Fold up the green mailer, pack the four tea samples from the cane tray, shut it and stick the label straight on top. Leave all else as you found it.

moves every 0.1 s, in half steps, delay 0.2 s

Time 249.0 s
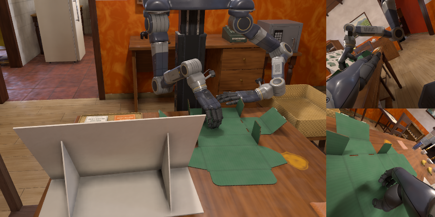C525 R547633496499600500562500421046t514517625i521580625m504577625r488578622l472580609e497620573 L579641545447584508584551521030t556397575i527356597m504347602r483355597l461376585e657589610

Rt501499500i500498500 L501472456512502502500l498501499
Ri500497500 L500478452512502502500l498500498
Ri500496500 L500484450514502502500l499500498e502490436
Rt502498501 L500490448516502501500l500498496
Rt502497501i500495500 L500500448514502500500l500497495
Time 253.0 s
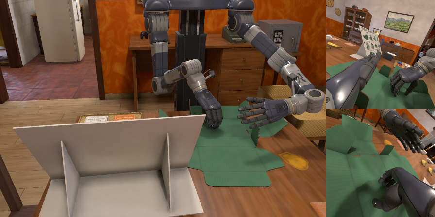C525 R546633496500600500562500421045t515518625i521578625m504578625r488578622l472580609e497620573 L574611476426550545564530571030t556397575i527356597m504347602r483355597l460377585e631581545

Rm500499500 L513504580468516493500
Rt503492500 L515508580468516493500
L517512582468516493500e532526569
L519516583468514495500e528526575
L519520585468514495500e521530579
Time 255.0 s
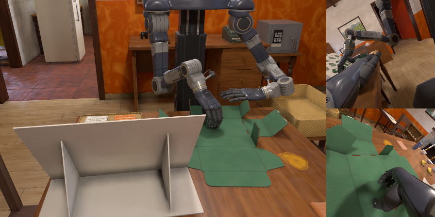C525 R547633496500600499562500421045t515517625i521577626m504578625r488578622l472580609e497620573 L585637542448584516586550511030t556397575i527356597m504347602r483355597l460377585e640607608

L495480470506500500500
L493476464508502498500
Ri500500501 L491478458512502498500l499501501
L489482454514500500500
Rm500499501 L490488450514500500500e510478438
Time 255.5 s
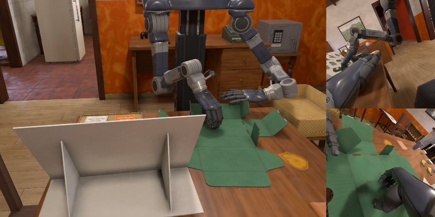C525 R547633496500600499562500421046t515517624i521578625m504578625r488578622l472580609e497620573 L584634535449583521586550511030t556397575i527356597m504347602r483355597l461377585e643605598

L490494450514502500500e508476434
L489500454512502500500e500480440
L491506458512500500500
Rt504492502 L493508468510500500500
L495506480l498501500
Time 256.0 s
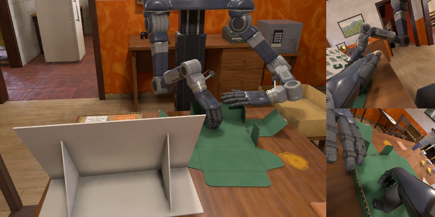C525 R547633496500600499562499421046t515516624i521577625m504577625r488578622l472580609e497620574 L581631523449581530586549514030t556397575i527356597m504347602r483355597l461377585e645600582

L496504490504500498500
hold
Rt505492501
Ll500499500
Rm500500499 L500500498
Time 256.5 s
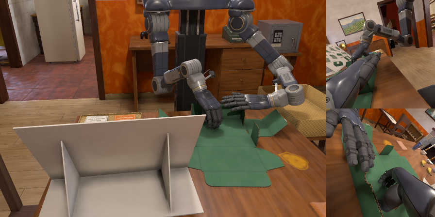C525 R547633496500600499562500421045t515517625i521577626m504577626r488578622l472580609e497620573 L580631518450580534586548516030t556397575i527356597m504347602r483355597l459378585e644598575

L500494496504498500500l500501501
L498482492506494500500l500501501
L495464482510488500500l500501501
Rt504491501m500500501 L493450470514484500500
L492444450518482501500e507474468
L492446430522480503500e502466450
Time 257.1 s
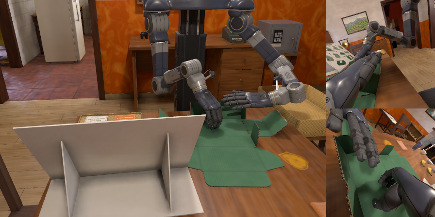C525 R547633496500600499562500421045t515517624i521577626m504577625r488578622l472580609e497620573 L580627516448578534585547522030t556397575i527356597m504347602r483355597l460377585e644597575

L491452418526480505500l500499499e490464438
L489458412528480505500e480464433
Ri499501500 L487468412530480505500e470466433
Rt504491500 L487478416530480507500e462472437
Ri499501499 L487492420528480509500e454474439
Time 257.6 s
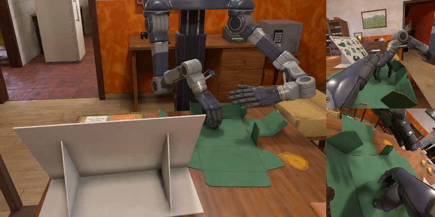C525 R547633496500600499562500421045t515517625i521577626m504577625r488578622l472580609e497620573 L578613497439568540578541547030t556397575i527356597m504347602r483355597l460377585e643588561

L488504426528482509500
Rm500501500 L488518438528484509500
Rt504492501i501500500 L488534452526486509500
L491548474522488507500
Ri501499501 L494538494514492506500
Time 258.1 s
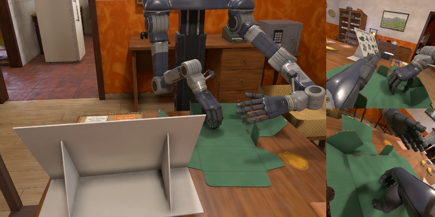C525 R547633496500600499562499421046t515516624i520578625m504577625r488578622l472580609e497620574 L574611476426550546564530570030t556397575i527356597m504347602r483355597l460377585e628581543

Rt504493502 L496518502506496502500
hold
hold
Ri500499500
hold
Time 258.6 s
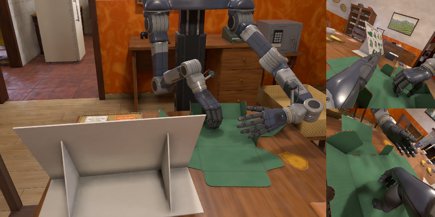C525 R546633496500600499562499421046t515517624i521578626m504578625r488578622l472580609e497620574 L573617472421541547558524577030t556397575i527356597m504347602r483355597l460377585e618580538

hold
L500498502
Ri500498500
hold
L498500502
hold
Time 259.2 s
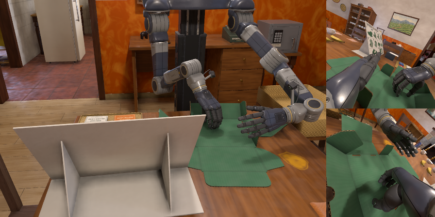C525 R546633496500600499562500421046t515517624i521578626m504578625r488578622l472580609e497620573 L573617472422541547559524577030t556397575i527356597m504347602r483355597l460377585e618580538

L498500502
L496506502502496500500
L492516500504490502500
L492524500506486504500
Rt503492500 L492528500508486506500
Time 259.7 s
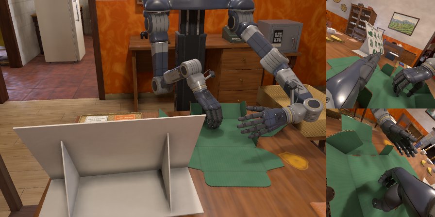C525 R546633496500600499562500421046t515517624i521578626m504578625r488578622l472580609e497620573 L573618472421541546558524578030t556397575i527356597m504347602r483355597l460377585e620581539

Ri499498500 L494526506
L498520512502502502500
L503510520498508498500
Ri500499500 L503502526492512496500
Rt504494501 L505494532486516492500
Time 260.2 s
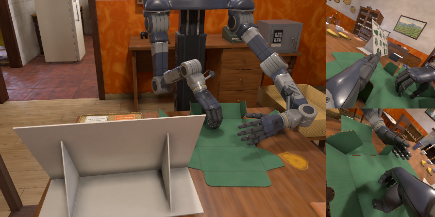C525 R547633496500600499562499421046t515516624i521577625m504578625r488578622l472580609e497620574 L572624473416536541551522583030t556397575i527356597m504347602r483355597l460377585e621587543

Rm500499500 L507490536484518491500l501501501
Rt504495502 L509492540482520491500
R494532508t504496502 L513494540480524493500r500500501e524490507
Ri499501500 L513498540478526493500l501501502e518488501
Rt503497501i500501500m500501500 L513500540476526493500
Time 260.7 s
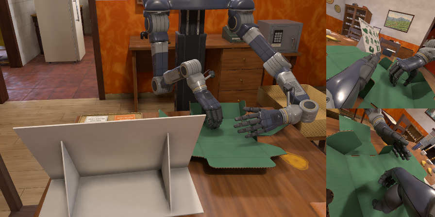C525 R547633496500600499562499422046t515515624i521576625m504577625r488578622l472580609e497620574 L574623481426547547564528572030t556397575i527356597m504347602r483355597l459377584e627587547

Rt502498501i500502500 L513506542478524495500
L513510542478524495500l501501502
Rt500500501 L511514544478520495500
Rt500501500 L507518544480516497500
Rt499502500i500503500 L505526544486510496500l502503504
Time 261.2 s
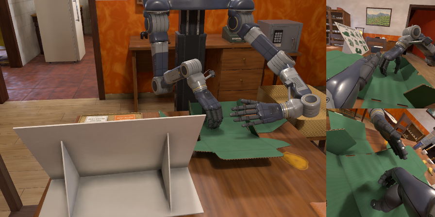C525 R547633496500600500562500422049t518513625i521576625m504577625r488578622l472580609e497620573 L579624491440562550579538548030t556397575i527356597m504347602r483355598l459375583e632586549

Rt499503500i500503501 L503532540492506496500l501504505
Rt498503500 L503536534496504496500l499505506e513518528
Rt498503500 L503540530500502496500l499506507e511516526
Rt497504500 L505540526506498496500l498507507e507516524
L507538518510498496500l496507508
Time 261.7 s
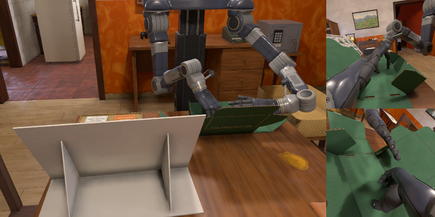C525 R547633496500600500562500421049t518514625i521577625m504578625r488578622l472580609e497620573 L580626499445572541583545532030t556397575i527356597m504347602r483355598l464372579e638590557

Rt496504500 L506534510l494507508
Ri500501500 Ll492507507
Rt496504500 L508530502l491507507
Rt495504500 Ll490507507
L510528502518494497500l489507506
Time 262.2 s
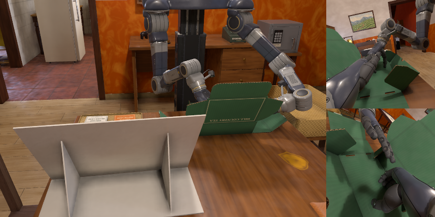C525 R546633497501600500562499421048t517515624i521578626m504578625r488578622l472580609e496620574 L580628503445575538584547528030t556397575i527356597m504347602r483355598l468373580e639592561

Ll488507506
Rt495504500i500499500 Ll487507505
Ll487507504
Rt494505500 L508528500l488506504
L506522500520492495500l488507504
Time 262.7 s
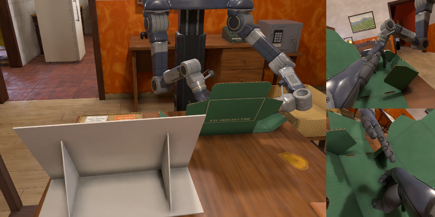C525 R546633497500600500561499421048t517515624i521579625m504578625r488578622l472580609e497620574 L580628503445575537583548527030t556397575i527356597m504347602r483355598l464373581e639592561

Ri501499500 L504512500l492511509
Rt494506500 L502504502518490497500l494510509
Rt493507500 L500494500518488499500l494509509
L498486498518488499500
Rt493508500 L500478492520486499500l498505506
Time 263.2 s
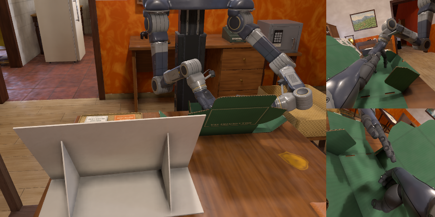C525 R547633497500600500561500421048t516514624i520577625m504577625r488578622l472580609e497620574 L580627503445575537583546531030t556397575i527356597m504347602r483355598l453378581e640592562

L501472482522484501500l504500502
Rt493509499 L503468470524484503500l506499502e505482484
R494534502t493510499m500500501 L503470460526486505500l506500502
R492536502i501500501 L501476454526486507500l505499500
R492538500t493511499 L498484452528486507500l505496498
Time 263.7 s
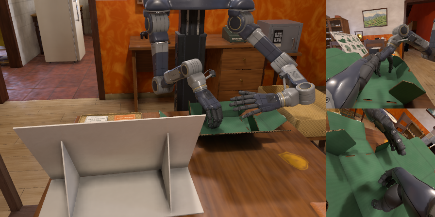C525 R547633497500600501561501421048t516514625i521577625m504577625r488578622l472580609e497620573 L580619499439568541577541548030t556397575i527356597m504347602r483355598l453381587e642591563

L497490458524490505500l504496497
Rt493512498i501501500 L497494470516494503500
R492540502m499500500 L499498482510496502500
L500500492l501501501
Rt493513498 Ll500498497
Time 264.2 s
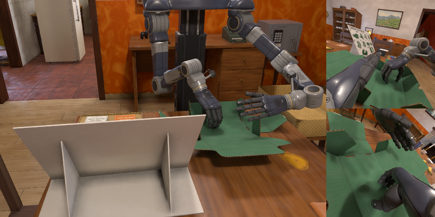C525 R547633497500600500561500421048t516514625i521576626m504577626r488578622l472580609e497620574 L580614488431554548570532564030t556397575i527356597m504347602r483355598l460379588e637586554

Ll499497496
Rt493514498 Ll499496495
hold
hold
Rt493515498m500499501 L498504494
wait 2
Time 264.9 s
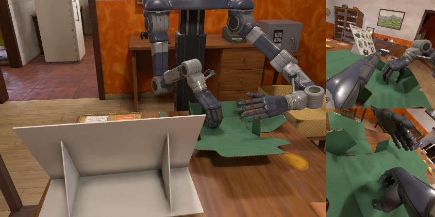C525 R547633497500600500561500421048t515514624i521577625m503578625r488578622l472580609e497620574 L580614488430553548569531565030t556397575i527356597m504347602r483355598l461380588e637586553

Rt494515498i500501500
Rt494515498
Rm501499500 L498504496
Rt495515498 L498508490506496502500
L497512484514492506500
Rt496514498 L495524484520492507500
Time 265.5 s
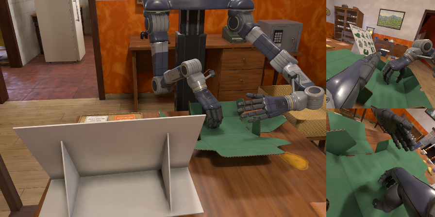C525 R547633497500600500561500421046t514517624i521577625m504578625r488578622l472580609e497620574 L580614487430553548569531566030t556397575i527356597m504347602r483355598l461379588e636586552

Rt496513498i499500500 L496534488522492509500
L496532498516494505500
Rt497512499m500499501 L496524512
Rt498511499 L499514524492504496500
L501512534482510493500e527508527
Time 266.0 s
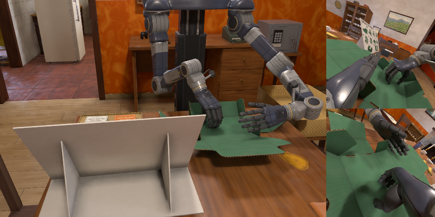C525 R547633497500600500562500421044t513519624i521578625m504577625r488578622l472580609e497620574 L579620485424540551562524574030t556397575i527356597m504347602r483355598l461379588e631588550

Rt499510500 L501516538476514491500l499499498
L499518540474516489500
Rt500509500 L499522542476516491500l498500499
L499524544478514493500l498500499
Rt500508499m499500500 L499526546482512493500l497501499
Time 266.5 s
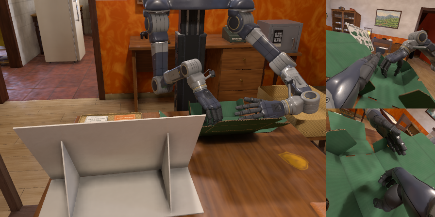C525 R547633497500600500562500421043t513519624i521578625m504577625r488578622l472580609e497620574 L580622493432558546571536560030t556397575i527356597m504347602r483355598l461377585e637590556

Rt500507499i500499500 L497530544486510494500l497501499
Rt501507499 L497534540490508496500l497501499e511516532
Rt501506500 L497536536494506496500l498503501
Ri501499500 L497538530500504496500l497501498
Rt502505501 L495538526502502498500
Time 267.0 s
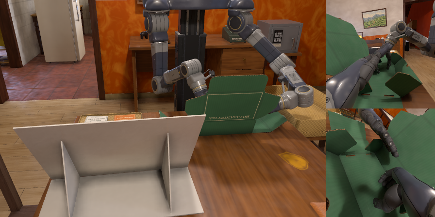C525 R547633497500600499562499421043t513519624i521578625m504577625r488578622l472580609e497620574 L581625503440571536578544544030t556397575i527356597m504347602r483355598l461376584e642594566

L497534518504500500500l496499496
Rt502504501 L496528512508500500500
Ri500498501 Ll496503504
Rt502502501
Ll497504507
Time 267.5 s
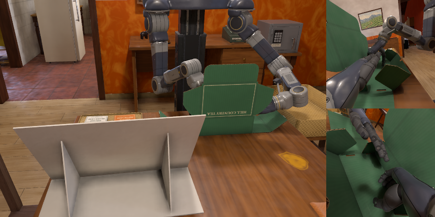C525 R546633497500600500562500421043t514520624i522578625m504577625r488578622l472580609e497620574 L581630509441574532579546540030t556397575i527356597m504347602r483355598l460373577e643598574

Rt502501500 L500518498512500500500l496504506
Ri499499499 Ll496505506
R496532502t503500500 Ll496505506
R494522504 L498522498l497505506
R494498506500500498500 L498524500l497505506
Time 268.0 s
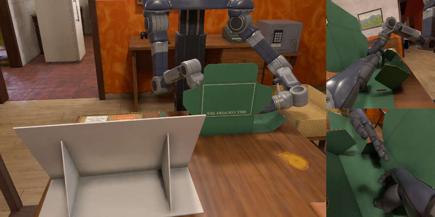C525 R547633497500600499562499421043t514519624i522577626m504577625r488578622l472580609e497620574 L581630509441574531579547540030t556397575i527356597m504347602r483355598l460375581e643598574

R494472510498500498500t503498501m501500500 L498526500l496505506
R496444510494500496500t500497500 L498528502l495505506
R496432512t499498500i500501500 L500532504l495505507
R495428520494506496500t498499500 L500532504l495507508
R495424530490510492500m499500500 L498532504l495507507
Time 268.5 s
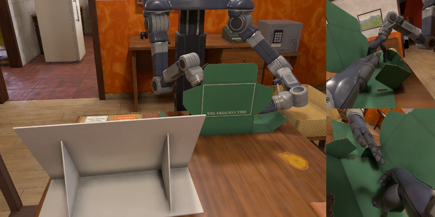C525 R546625499502600497562497422044t517517625i521576625m504578625r488578622l472580609e497620573 L581630508441575529579548539030t556397575i527356597m504347602r483355598l461375582e643598574

R502436550486516490500 L498534504l495507508
R510454568484520489500 Ll494507508
R519478583482522489500 L498532506
R525498593480526491500 Ll494508508
R531510593482526493500
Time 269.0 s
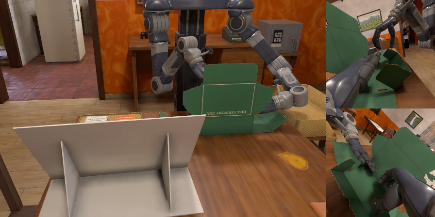C525 R546608512509598483549481415046t515517625i521577625m504578625r488578622l472580609e496621577 L581630507441575528579548538030t556397575i527356597m504347602r483355598l461375582e643598574

R535516589484522493500 Ll494507507
R542530573486516492500 Ll494508508
R550544556490512494500 Ll494509509
R557556538496508498500 Ll495510509
R561564522
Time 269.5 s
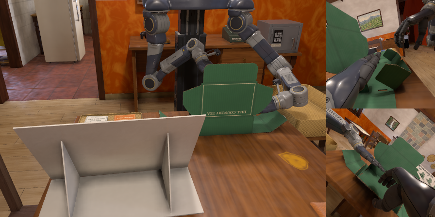C525 R556612536511593465530463412046t515517625i521577625m504578625r488578622l472580609e484622594 L581630508441576528579548538030t556397575i527356597m504347602r483355598l460376584e643598574

R552556504498500500500
R538540487496500498500
R521522467494500496500
R509508454492500496500 Ll495506506
R503504454492500496500
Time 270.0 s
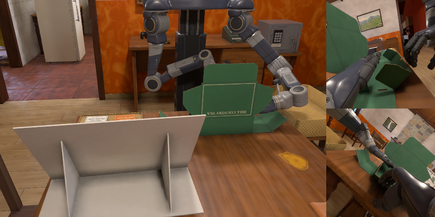C525 R570625539511591461527460413046t515517625i521577625m504578625r488578622l472580609e485622591 L581630508441576528579548538030t556397575i527356597m504347602r483355598l460379586e643598574

R502510452492500498500r499505501 L498534504522500499500l496506506
R503516456494500498500m501507503r499506502 L498536502518500499500
R501522462500500500500m501507503r499507502 L500538500512500498500
R499510476500500498500r500502500 L498540500504500496500
Rr500499500 L498542498496500494500l497506506
